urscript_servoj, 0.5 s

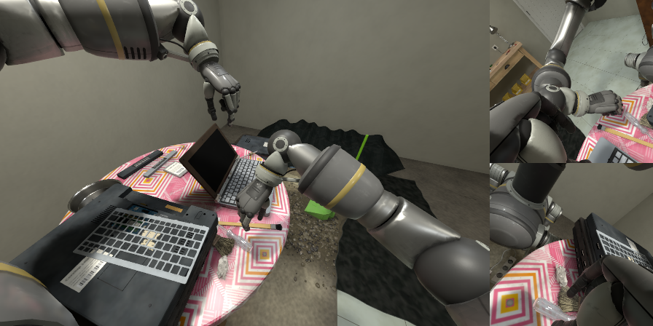R joints 109 5 -70 83 101 -97 -78, 589 108 93, 0 0 -100, -91 41 0, 19, tips 12 18 105, 13 61 105, 5 36 63, -8 34 56, -18 33 50. L joints -10 128 59 86 148 -84 -76, 681 233 307, -2 2 -100, 23 97 1, 22, tips 13 -15 104, 13 -63 105, 5 -37 62, -8 -34 55, -18 -33 50. Torso joints 72. Camera 368 35 461, 72 32 -61, 40 -91 0
servoj([1.9017, 0.0920, -1.2262, 1.4564, 1.7625, -1.7001, -1.3632]) # right
rq_move(196) # right
set_thumb([0.012, 0.018, 0.105]) # right
set_index([0.013, 0.061, 0.105]) # right
set_middle([0.005, 0.036, 0.063]) # right
set_ring([-0.008, 0.034, 0.056]) # right
set_little([-0.018, 0.033, 0.050]) # right
servoj([-0.1662, 2.2367, 1.0239, 1.4983, 2.5813, -1.4628, -1.3289]) # left
rq_move(184) # left
set_thumb([0.013, -0.015, 0.104]) # left
set_index([0.013, -0.063, 0.105]) # left
set_middle([0.005, -0.037, 0.062]) # left
set_ring([-0.008, -0.034, 0.055]) # left
set_little([-0.018, -0.033, 0.050]) # left
set_torso([0.072])

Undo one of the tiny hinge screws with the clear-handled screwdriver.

servoj([1.9017, 0.0322, -1.3489, 1.4226, 1.7739, -1.6844, -1.5156]) # right
rq_move(197) # right
set_thumb([0.013, 0.018, 0.105]) # right
set_middle([0.006, 0.036, 0.063]) # right
set_ring([-0.008, 0.034, 0.055]) # right
servoj([-0.1271, 2.1989, 1.0181, 1.5538, 2.5702, -1.3793, -1.2386]) # left
rq_move(185) # left
set_middle([0.005, -0.037, 0.063]) # left
